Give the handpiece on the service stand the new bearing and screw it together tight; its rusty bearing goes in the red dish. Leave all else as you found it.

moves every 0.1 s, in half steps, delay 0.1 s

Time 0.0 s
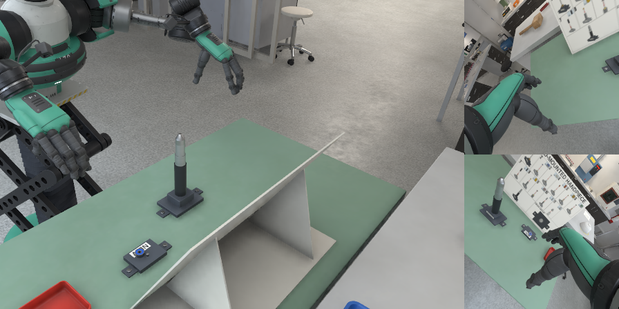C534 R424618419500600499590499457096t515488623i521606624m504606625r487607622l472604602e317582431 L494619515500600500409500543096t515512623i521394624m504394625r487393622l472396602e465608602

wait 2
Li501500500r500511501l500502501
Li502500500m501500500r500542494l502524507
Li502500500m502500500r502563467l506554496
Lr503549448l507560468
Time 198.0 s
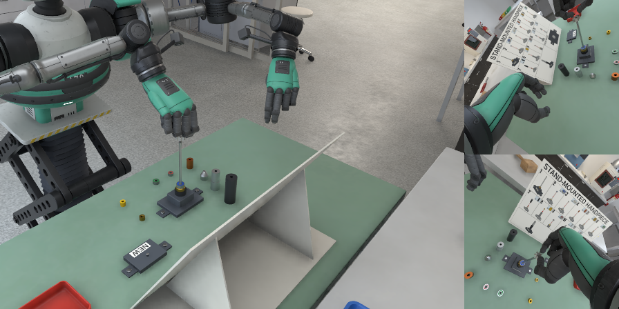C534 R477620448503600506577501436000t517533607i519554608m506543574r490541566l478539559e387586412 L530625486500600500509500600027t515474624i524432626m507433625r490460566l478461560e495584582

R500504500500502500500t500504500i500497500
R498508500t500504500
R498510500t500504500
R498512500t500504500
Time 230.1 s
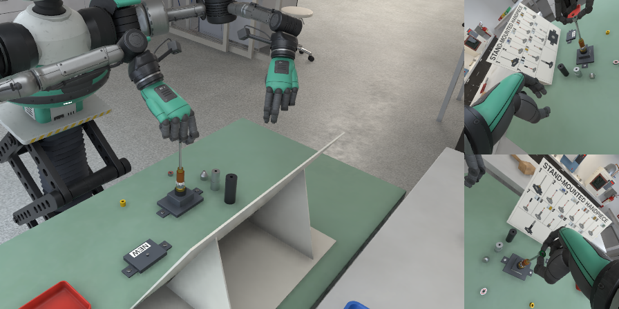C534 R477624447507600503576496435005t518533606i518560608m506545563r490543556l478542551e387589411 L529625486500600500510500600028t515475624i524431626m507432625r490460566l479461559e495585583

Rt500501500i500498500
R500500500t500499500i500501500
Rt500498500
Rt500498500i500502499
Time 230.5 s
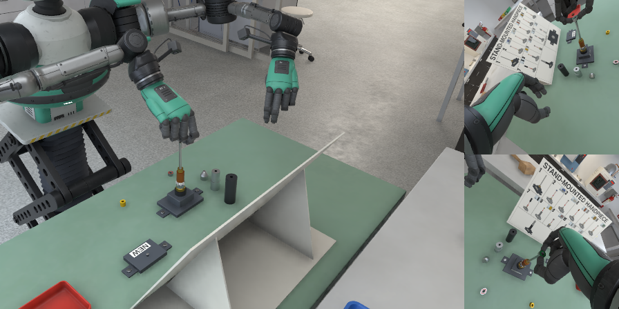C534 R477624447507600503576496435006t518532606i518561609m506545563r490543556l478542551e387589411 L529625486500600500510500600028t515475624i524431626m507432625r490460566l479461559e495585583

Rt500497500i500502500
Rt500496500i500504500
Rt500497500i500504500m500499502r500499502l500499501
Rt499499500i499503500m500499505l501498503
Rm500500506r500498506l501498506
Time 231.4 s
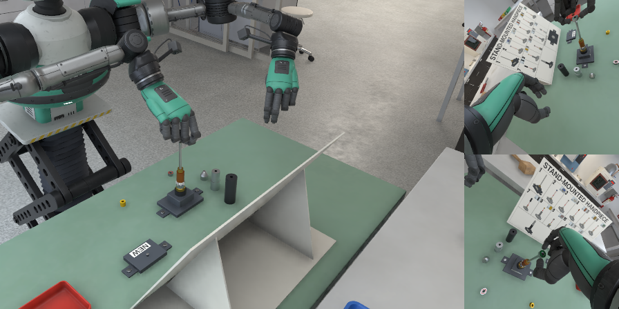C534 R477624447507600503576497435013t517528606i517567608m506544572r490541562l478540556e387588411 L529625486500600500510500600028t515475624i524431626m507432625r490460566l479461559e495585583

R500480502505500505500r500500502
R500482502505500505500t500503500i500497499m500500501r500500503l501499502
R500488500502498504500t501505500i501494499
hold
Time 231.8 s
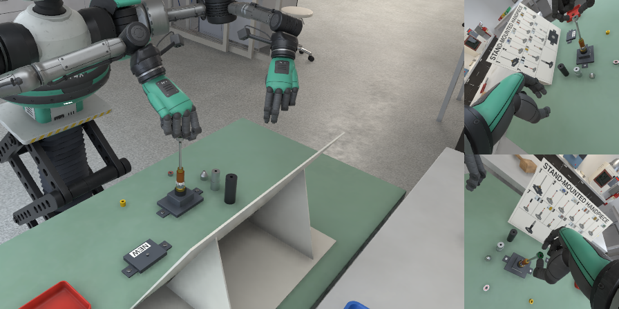C534 R477621448503600507576502435010t517529606i517565608m506543574r490540565l478539559e388587412 L529625486500600500510500600028t515475624i524431626m507432625r490460566l479461559e495585583

R500500498t500503500i500495500
Ri501496500
Rt500501500i501495500
Rt500502500i501495500
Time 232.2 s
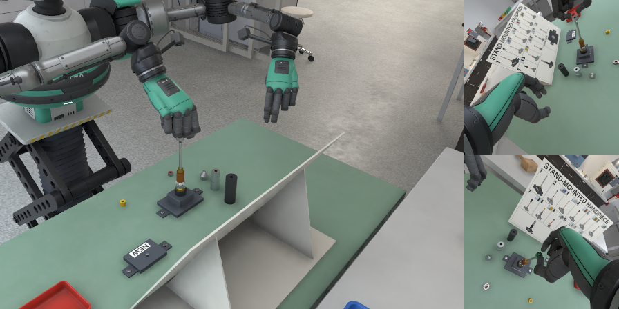C534 R477620447503600507577502436004t518533606i518559608m506543574r490541566l479539560e388587412 L529625486500600500510500600028t515475624i524431626m507432625r490460566l479461559e495585583

Rt500503500i500495500
Rt500504500i500495500
R498502500i500496500
R498506500500502500500t500503500
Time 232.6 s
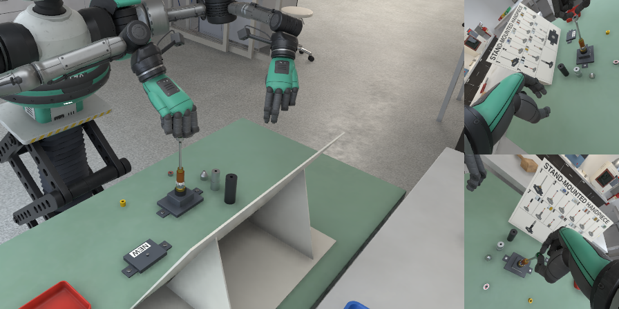C534 R477621447503600506577502436000t518537606i519553608m506543574r490541566l479539560e388587412 L529625486500600500510500600028t515475624i524431626m507432625r490460566l479461559e495585583

R500510500t500503500
R500512502t500504500
R498514500t500505500
R498518500t500500499i500498499
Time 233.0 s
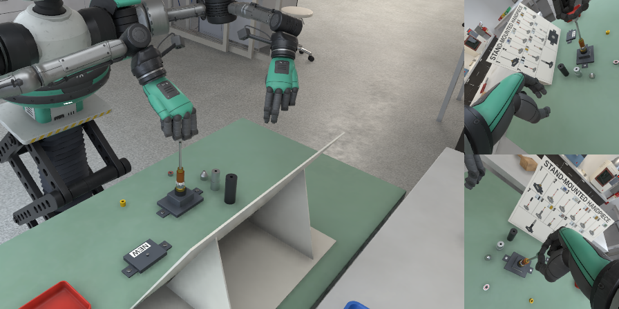C534 R477622447503600506576502435000t517539606i519552608m506543574r490541566l479539560e388588412 L529625486500600500510500600028t515475624i524431626m507432625r490460566l479461559e495585583

R498522498t501502498i501495498m500500498r500500499l500501499
R498526498t501504497i501493497m500500497r500500497l501500497
R498524500t501505498m500500497l501500497
R498522500m500500497r500500497l501500497
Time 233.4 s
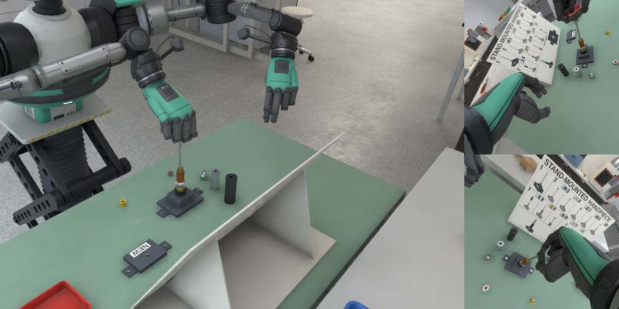C534 R477624447504600506576501435000t518540605i520550606m506543572r490541565l479539558e387589411 L529625486500600500510500600028t515475624i524431626m507432625r490460566l479461559e495585583

Rm500500497r500500497l501500497
Rm500500497r500500497
Rm500500497r500500497l500500498
Rm500500497r500501497l500500498
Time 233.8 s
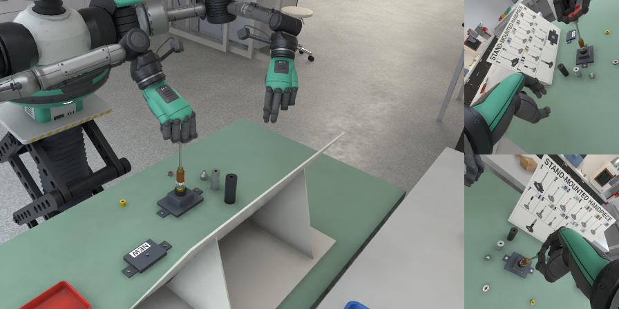C534 R477624447504600506576501435000t518540605i520550606m507544568r490540560l480539554e387589411 L529625486500600500510500600028t515475624i524431626m507432625r490460566l479461559e495585583

R498516500m500500497l500501498
R498506502m500500497r500501498
R500496502
R500492502t500503499i500498499m500500501r500500501l500500501
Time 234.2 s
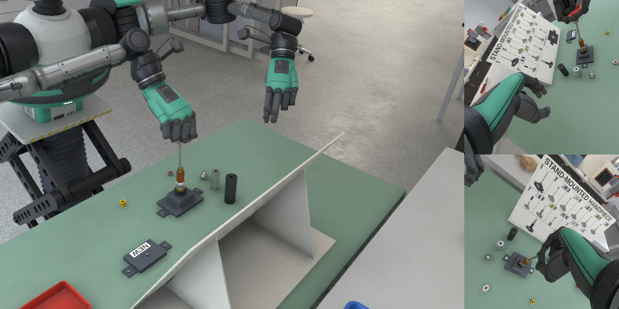C534 R477624447503600506576502435000t518540605i519550607m507544564r490541558l479540552e388589411 L529625486500600500510500600028t515475624i524431626m507432625r490460566l479461559e495585583

Rt500499500i499505500m500500505r499500504
R498494502t500496501i499509501m500500509r500499504l500500504
Rr500499507l500499504
R500496500m499500505
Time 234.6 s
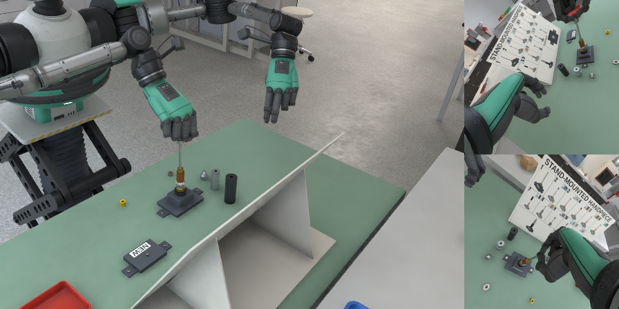C534 R477623448503600507576502435000t518538606i519555607m507543569r490541561l479540554e388588411 L529625486500600500510500600028t515475624i524431626m507432625r490460566l479461559e495585583

Rl500500502
Rl500500502
hold
Rl500500502
hold
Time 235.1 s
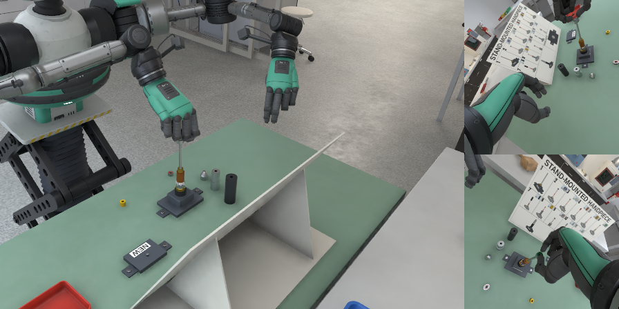C534 R477623448503600506576502435001t518535607i519559608m506543574r490540566l478539559e388588411 L529625486500600500510500600028t515475624i524431626m507432625r490460566l479461559e495585583

hold
R500508500
R500514500
R498516498
R498516498
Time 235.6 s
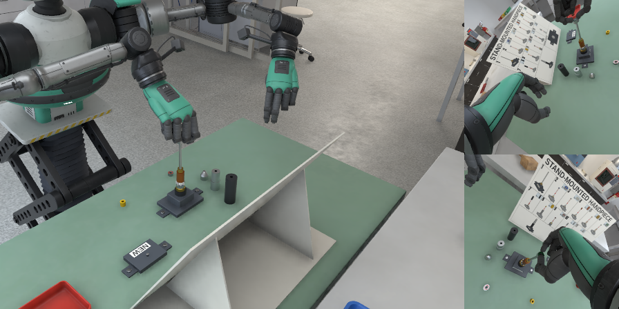C534 R477624448503600506576502435000t518536606i519559608m506543574r490540566l478539560e388589411 L529625486500600500510500600028t515475624i524431626m507432625r490460566l479461559e495585583

R500522498t500499501
R500528498
R500532498i499501502
R498532500
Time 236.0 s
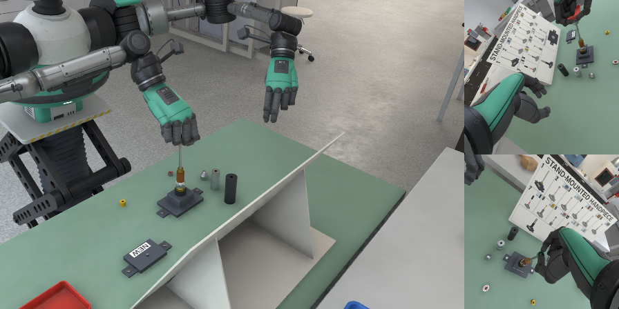C534 R477626447504600506576501435000t517536605i519558606m506543574r490540566l478539560e387589411 L529624486500600500510500600028t515475624i524431626m507432625r490460566l479461559e495585583

R498532500t500500501i499501501m500500499r500500499l501500499
R498532498m500500498r500500498l501500498
R498528498
hold
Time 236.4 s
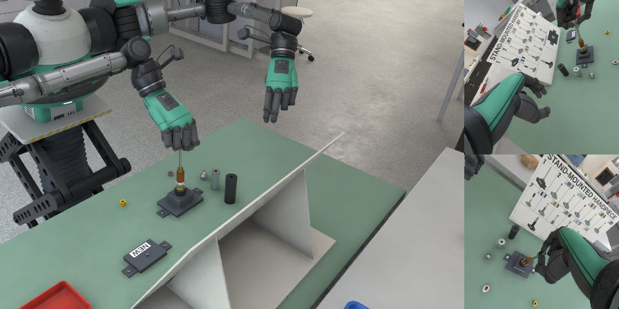C534 R477629448504600506576501435000t517536605i519558605m506543572r490540564l479539558e387591411 L529625486500600500510500600028t515475624i524431626m507432625r490460566l479461559e495585583

hold
hold
R498528498
R500542498
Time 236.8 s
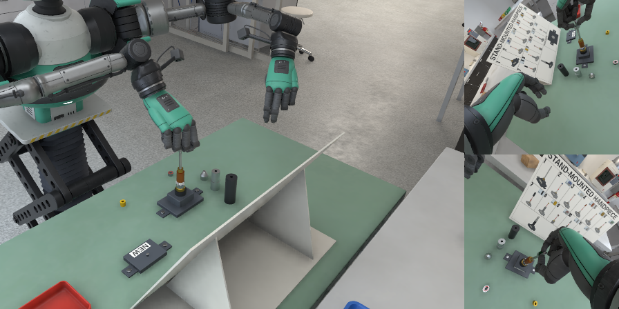C534 R477630448504600506576501435000t517536605i519558605m506543572r490540564l479539558e387591411 L529624486500600500510500600028t515475624i524431626m507432625r490460566l479461559e495585583

R500552498
R498556498
R498558498
R498556498
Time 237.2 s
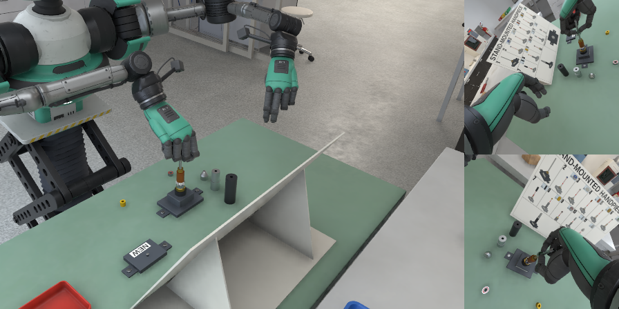C534 R477637447504600506576501435000t517536604i519558605m506543572r490540564l479539558e387594411 L529624486500600500510500600028t515475624i524431626m507432625r490460566l479461559e495585583

R498550498
R498542498
R498530498
hold
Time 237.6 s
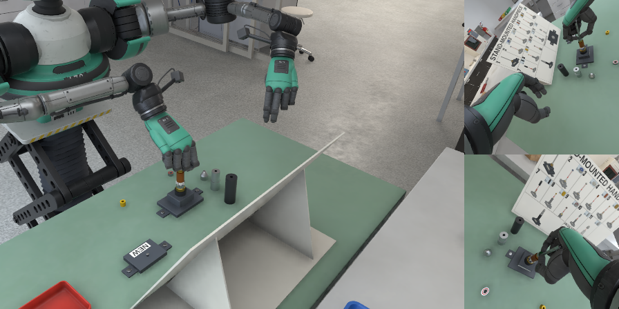C534 R477642447504600506576501435000t517536604i519558605m506543572r490540564l479539558e387597410 L529624486500600500510500600028t515475624i524431626m507432625r490460566l479461559e495585583

hold
R498512498m500500499r500501499l500500499
R498500498t500498503i499502503m501500500r500501500l500501500
R500490498t500494502i499505502m500500501r500500501l500500501
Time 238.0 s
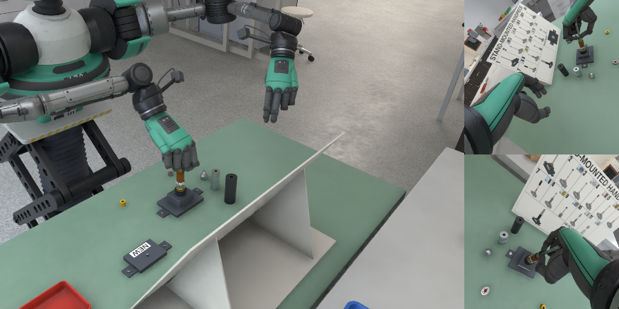C534 R477642448503600506576502435000t517536604i519559606m506543572r490540564l479539557e387597410 L529625486500600500510500600028t515475624i524431626m507432625r490460566l479461559e495585583

R498484498t500492503i499507502m500500502r500500502l500500502
R498486500t500494501m500500502
Rt500497500
hold
